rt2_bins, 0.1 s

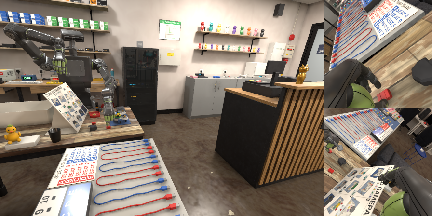R 424 -45 1106, 0 0 -100, 100 0 0, 96, tips 15 -12 123, 21 106 124, 4 106 125, -13 107 122, -28 104 102. L 706 205 777, -1 0 -100, -100 7 1, 12, tips 15 -27 123, 16 -66 124, 6 -43 73, -10 -40 65, -22 -39 59. Base. Camera 1747 137 1244, -86 40 -32, 41 91 4

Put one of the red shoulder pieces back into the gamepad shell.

0 128 128 128 128 128 128 0 128 128 128 128 128 128 128 128 128 128 128 128 128 128 128 128 128 128 128 128 128 206 128 128 128 128 128 128 128 128 128 128 128 128 128 128 128 128 128 128
